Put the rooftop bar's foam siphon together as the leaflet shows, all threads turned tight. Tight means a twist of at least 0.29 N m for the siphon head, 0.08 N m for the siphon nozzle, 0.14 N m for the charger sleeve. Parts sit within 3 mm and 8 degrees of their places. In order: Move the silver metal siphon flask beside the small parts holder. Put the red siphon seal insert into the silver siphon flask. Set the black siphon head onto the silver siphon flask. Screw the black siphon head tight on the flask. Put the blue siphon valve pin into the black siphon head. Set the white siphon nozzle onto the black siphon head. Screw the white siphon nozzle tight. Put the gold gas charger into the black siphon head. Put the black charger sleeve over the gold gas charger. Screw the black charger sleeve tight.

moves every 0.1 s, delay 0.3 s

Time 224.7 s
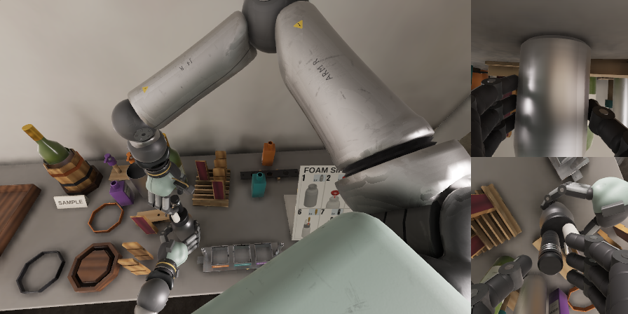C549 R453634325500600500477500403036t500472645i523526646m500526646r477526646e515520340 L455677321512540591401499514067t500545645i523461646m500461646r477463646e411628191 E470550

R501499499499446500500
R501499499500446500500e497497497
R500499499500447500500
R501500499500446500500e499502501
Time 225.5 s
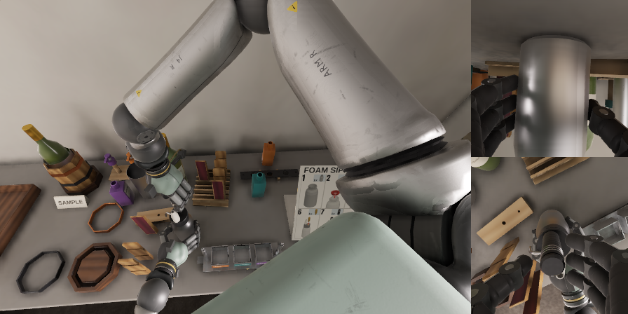C549 R453634325500600500598500482036t500472645i523526646m500526646r477526646e512514336 L455677321512540591401499514067t500545645i523461646m500461646r477463646e411628191 E470550

R501500498500446500500e500503502
R501499498499446500500e500501501
R502499499499446500500e500501500
R502499500500447500500t500502500i500499500m500499500r500499500e500500500
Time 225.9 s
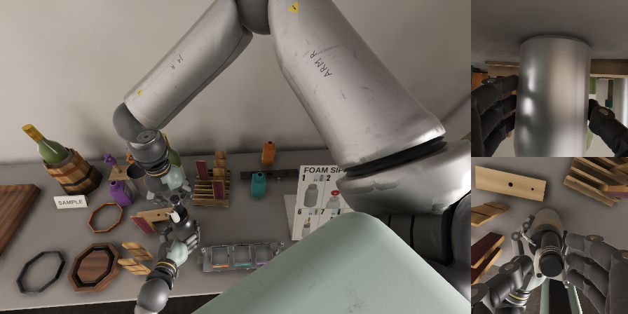C549 R453634325500600500580500560036t500472645i523526646m500526646r477526646e512515336 L455677321512540591401499514067t500545645i523461646m500461646r477463646e411628191 E470550

R501499500500454500500t500505500i500495500m500495500r500495500
R501499499500464500500t500509500i500492500m500492500r500492500
R501499499500476500500t500505500i500496500m500494500r500491500
R501499500500488500500t500505500i500496500m500496500r500496500
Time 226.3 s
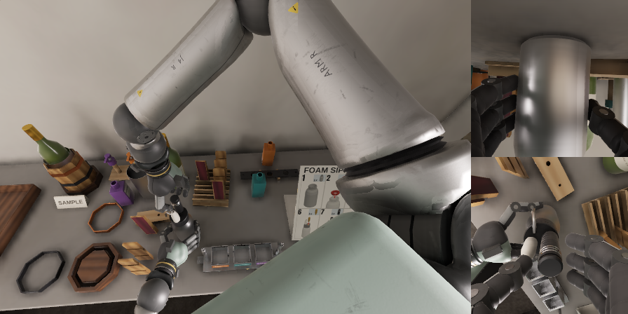C549 R453634325500600500514500599035t500473645i523525646m500525646r477525646e511514335 L455678321512540591401499514067t500545645i523461646m500461646r477463646e411628191 E470550

R501499500500495500500t500505500i500496500m500495500r500496500
Rt500504499i500499500m500499500r500501500
Rt500507497i500498499m500497499r500499499
Rt500510496i500498499m500496498r500498499
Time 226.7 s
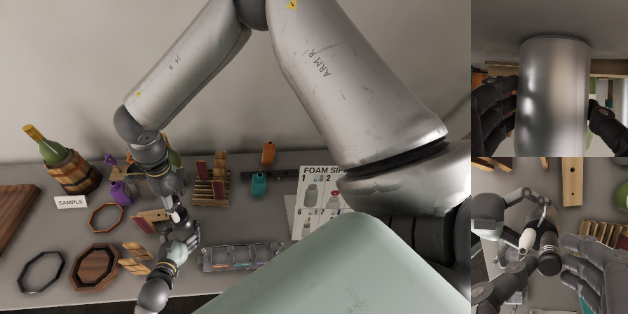C549 R453634325500600500483500598023t500478645i523519646m500520646r477518646e511512334 L455678321512540591401499514067t500545645i523461646m500461646r477463646e411628191 E470550

R501500500500502500500
R501500500500505501500t500509497i500497499m500494498r500497499
R501499501500511501500m500493498
R502499501500521500500
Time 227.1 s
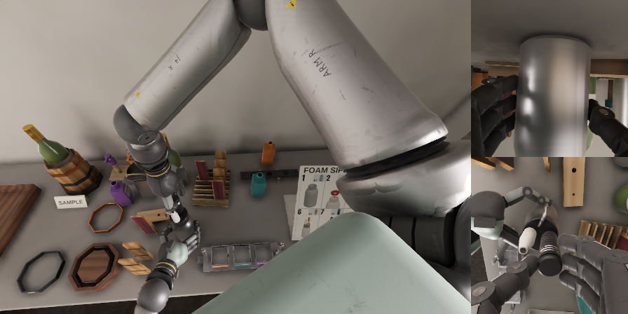C549 R453634325500600500482500598021t500480645i523517646m500520647r477516646e510512334 L455678321512540591401499514067t500545645i523461646m500461646r477463646e411628191 E470550

R501499500500531500500i500499500r500499500
R501499500500543500500
R501500500500553500500
R502500500500558500500
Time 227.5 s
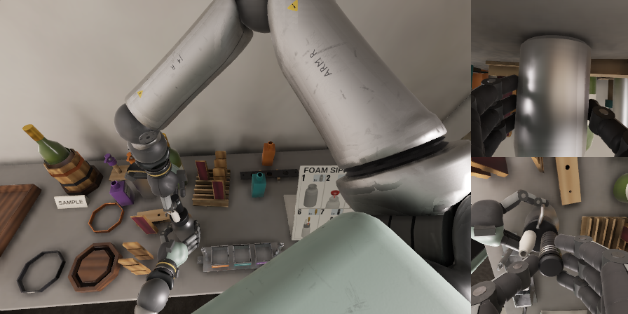C549 R453634325500600500507500600021t500481644i523514645m500520646r477514645e512515336 L455677321512540591401499514067t500545645i523461646m500461646r477463646e411628191 E470550

R502499499501558500500m500492498e505513507
R501499499501557500500
R501500499501558500500
R501500499500559500500
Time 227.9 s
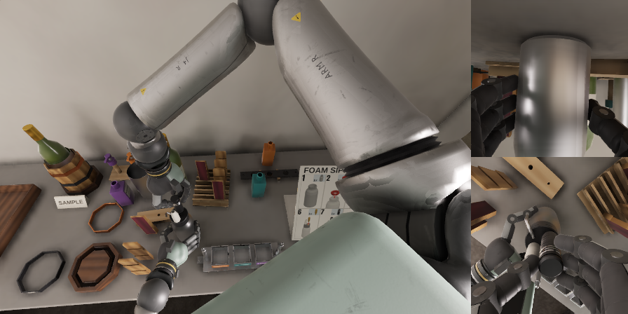C549 R453634325500600499576500564021t500481644i523514645m500520646r477514645e515521340 L455677321512540591401499514067t500545645i523461646m500461646r477463646e411628191 E470550

R501499499500558501500e504513506
R501499499501558501500
R501500498500558500500
R500500498500559500500
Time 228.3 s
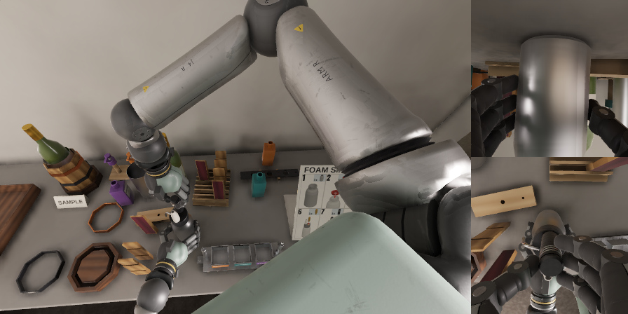C549 R453633325500600499598500482021t500482644i523514645m500520647r477514645e517527343 L455677321512540591401499514067t500545645i523461646m500461646r477463646e411628191 E470550

R499499499501558500500e500513503
R500500499501558500500e499501500
R500500499500558501500e499498499
R499499499500558501500e500501500
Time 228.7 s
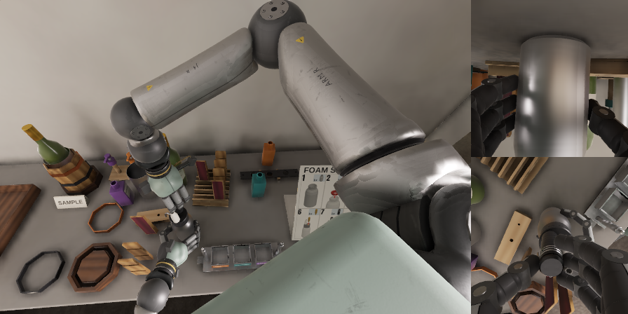C549 R453634325500600500549500413021t500482644i523514645m500520647r477514645e518533345 L455677321512540591401499514067t500545645i523461646m500461646r477463646e411628190 E470550

R500500500500558500500e499502500 Lr500515498
R500500501500558500500e499503500
R500500500501559500500e498499499
R500499500501558500500
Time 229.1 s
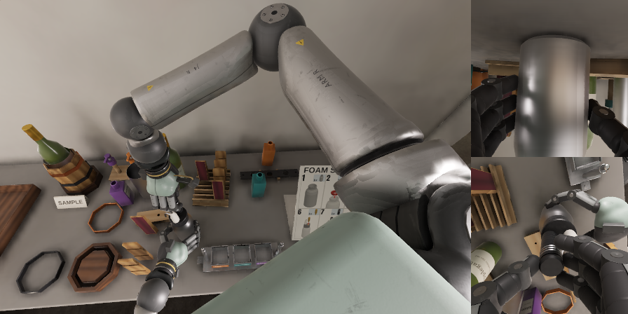C549 R453634325500600500465499406021t500482644i523514645m500520647r477514645e518533345 L455677321513539591401500514067t500545645i523461646m500461646r477463646e411628191 E470550

R500499500501559500500e498499499
R500500500500559500500e499498499
R500499500500556501500
R500499501501548500500e500499500
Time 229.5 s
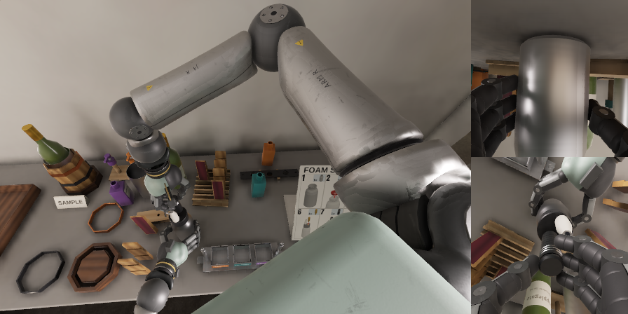C549 R453634325500600500405500468021t500482644i523514645m500520647r477514645e518533345 L455677321513539591401500514067t500545645i523461646m500461646r477463646e411628191 E470550

R500500501501538500500
R500499500500526500500e500499500
R500499500500515500500t500505498m500493498
Rt500502499m500498499
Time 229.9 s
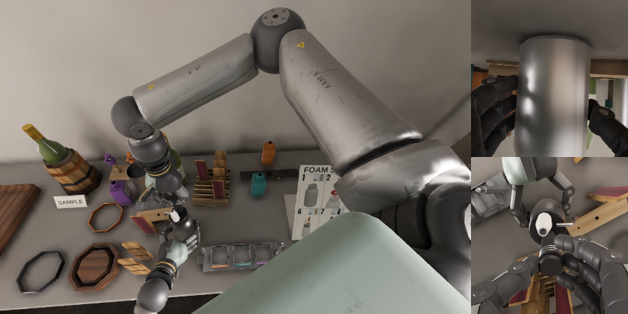C549 R453634325500600500410500544021t500481644i523514645m500520647r477514645e518533345 L455677321513540591401500514067t500545645i523461646m500461646r477463646e410628191 E470550

R500499500500499501500t500499500m500501500
R500499500500491501500i500501500r500501500
R501499500500483500500i500502500m500502500r500502500
R501499500500470500500t500500499m500502500
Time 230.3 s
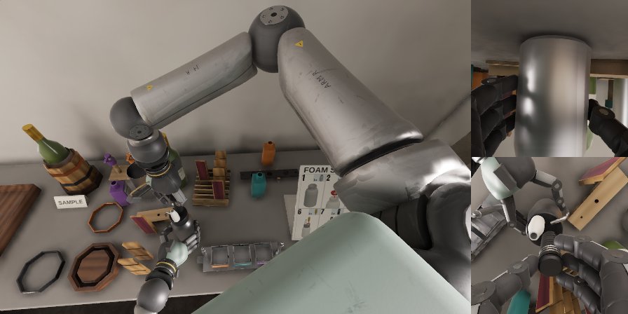C549 R453634325500600500420500560022t500480645i523514645m500520646r477514645e518533346 L455677321513540591401500514067t500545645i523461646m500461646r477463646e411628191 E470550

R501499499500457500500t500498499i500504500m500504500r500504500e496490496
R502499499500449500500t500494500i500508501m500506500r500508501
R501499499500447500500t500494500i500509501m500504500r500509501e497485495
R501499500500446500500i500507501m500502500
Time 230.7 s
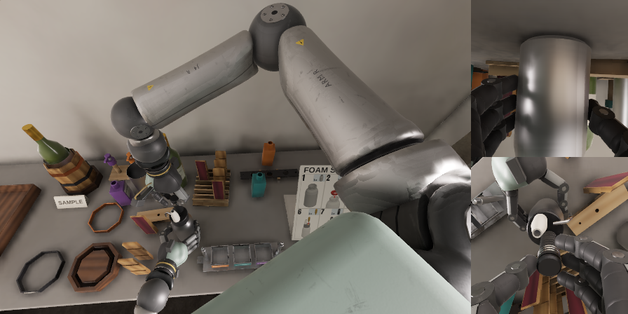C549 R453634325500600500404500529026t500478645i523516645m500522647r477515645e518531345 L455677321512540591401499514067t500545645i523461646m500461646r477463646e411628191 E470550

R501499500500447500500t500498500r500505501
R501499500500446500500i500502501e495487493
R501499500500446500500
R501499499499446500500i500501500
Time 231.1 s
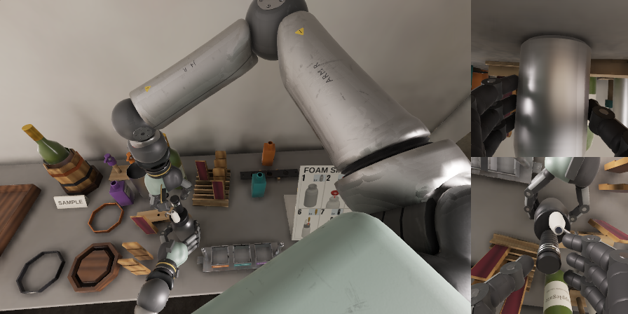C549 R453634325500600500413500452036t500473645i523524646m500526647r477524646e517525342 L455677321512540591401499514067t500545645i523461646m500461646r477463646e411628191 E470550

R500499499499446500500e494486492
R501499500500446500500
R501498499500445500500
R501498499500446500500
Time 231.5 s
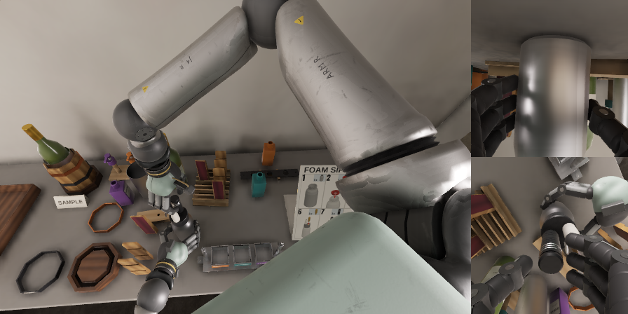C549 R453633325499600499475499403036t500472645i523525647m500526647r477525647e515519339 L455677321512540591401499514067t500545645i523461646m500461646r477463646e411628191 E470550

R500499499500446500500e496496496
R500499499500446500500
R501499499500447500500e499501500
R501499499500447500500
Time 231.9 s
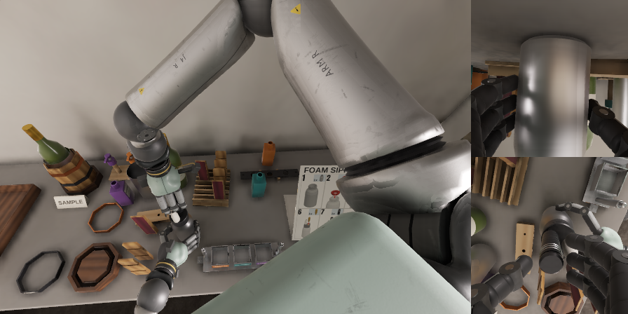C549 R453633325500600500554500416036t500472645i523526646m500526647r477525647e512514336 L455677321512540591401499514067t500545645i523461646m500461646r477463646e411628191 E470550

R501499499499447500500e500501501
R501499499499445500500e500501501
R501499499500445501500e501502501
R501499499500446501500
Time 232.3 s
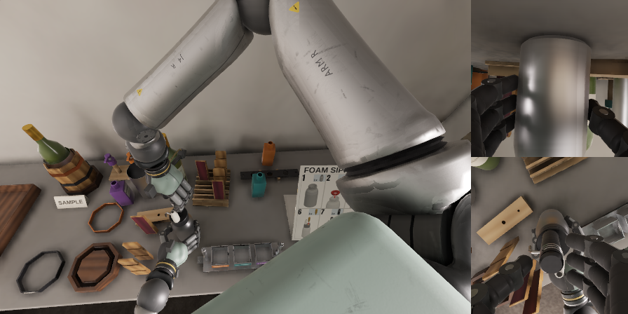C549 R453633325500600500598500481036t500472645i523526646m500526647r477525647e512514336 L455677321512540591401499514067t500545645i523461646m500461646r477463646e411628191 E470550

R501499499500447500500e500500500
R501499499500446500500e501504503
R502499500500446500500e501502502
R502499500500445500500
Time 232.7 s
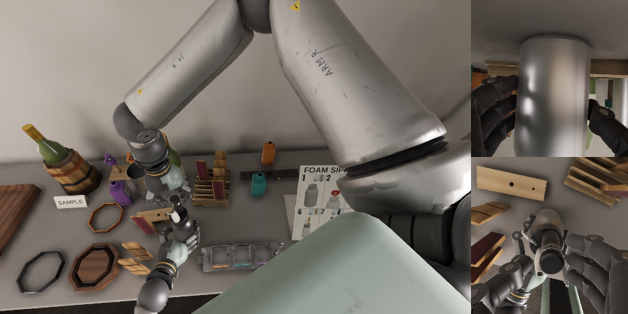C549 R453633325500600500580500560036t500472645i523526646m500526647r477525647e512513335 L455677321512540591401499514067t500545645i523461646m500461646r477463646e411628191 E470550

R502499499500448500500t500501500i500499500m500498500r500498500
R501499499500455500500t500505500i500495500m500495500r500495500
R501499499499464500500t500508500i500492500m500491500r500492500
R502499499499477500500t500510500i500494500m500495500r500495500
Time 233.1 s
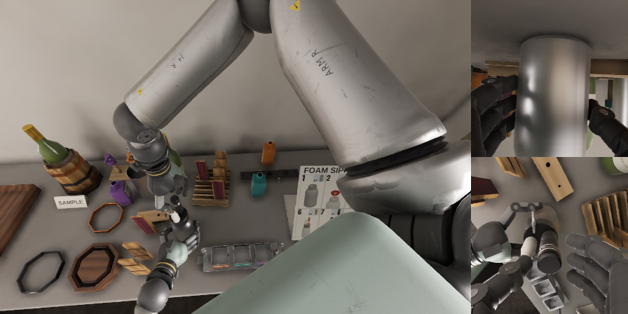C549 R453633325500600500511500599036t500472645i523526646m500526647r477525647e511512334 L455677321512540591401499514067t500545645i523461646m500461646r477463646e411628190 E470550

R502499500500488500500t500504500i500496500m500495500r500495500
Rt500499500i500499500m500499500r500499500
R501499500t500502499m500497499r500499500
Rt500507497i500498499m500496498r500498499
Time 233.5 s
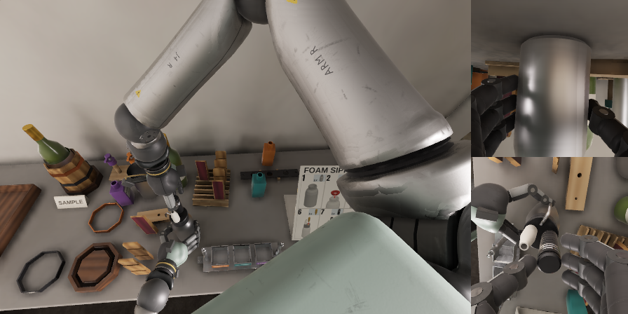C549 R453633325500600499466500594023t500479645i523519646m500520647r477519647e510509332 L455677321512540591401499514067t500545645i523461646m500461646r477463646e411628191 E470550

Rt500510497i500496499m500495498r500496499
Rt500512496i500495498m500494498r500495498
R501499500500505500500t500518492i500492497m500489496r500492497
R501499500500511500500t500522490i500491497m500486495r500491496
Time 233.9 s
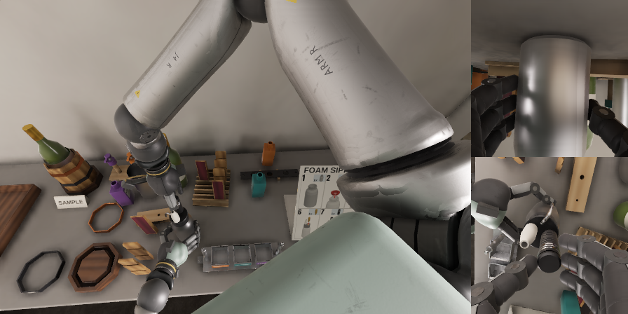C549 R453633325500600500464500593022t500479644i523518646m500519646r477517646e510509332 L455677321512540591401499514067t500545645i523461646m500461646r477463646e411628191 E470550

R501499500500521500500m500484495
R501499500501531501500i500495499m500481494r500495499
R501499500501542500500t500518492m500479493e505508507
R502499500500551500500t500516493
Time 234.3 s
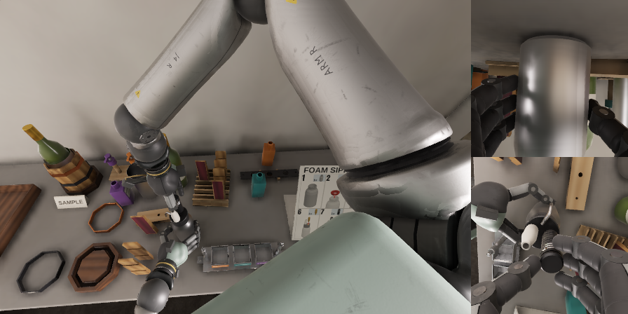C549 R453633325500600500475500597020t500484643i523510643m500522647r477509643e511511333 L455677321512540591401499514067t500545645i523461646m500461646r477463646e411628191 E470550

R501499499500554500500t500514494m500479493
R501499499500555500500t500512495i500501501m500482495r500501501
R501499499500555501500t500511496i500502501m500483496r500502501e505512508
R501499499501556501500t500510496i500503501r500503501
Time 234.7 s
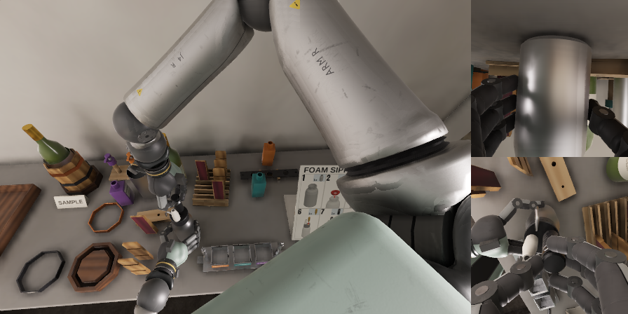C549 R453633325500600500541500591020t500485643i523506642m500523647r477505642e513515337 L455677321513540591401499514067t500545645i523461646m500461646r477463647e411628191 E470550

R501499499500555500500t500509497i500503501m500486496r500503501
R501500499500555500500t500508497i500503501m500487496r500503501
R500500499500555500500t500507497i500503501m500488496r500503501
R500500499500555501500t500506498i500503501r500503501
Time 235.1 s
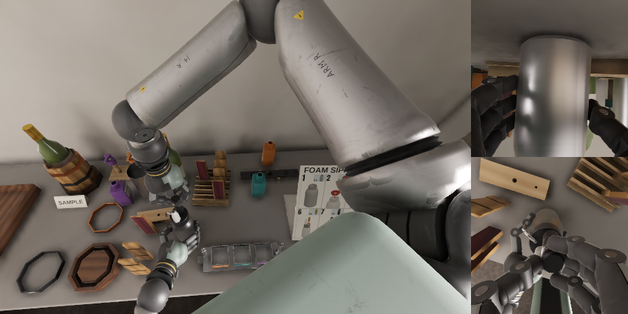C549 R453633325500600500595500531020t500484644i523508643m500522648r477507643e515521341 L455677321512540591401499514067t500545645i523461646m500461646r477463646e411628191 E470550

R501500499501555501500m500487496e503512505
R501500499501555500500t500507497m500486496
R500500499500554500500t500509497i500499500r500499500
R499500499500555501500
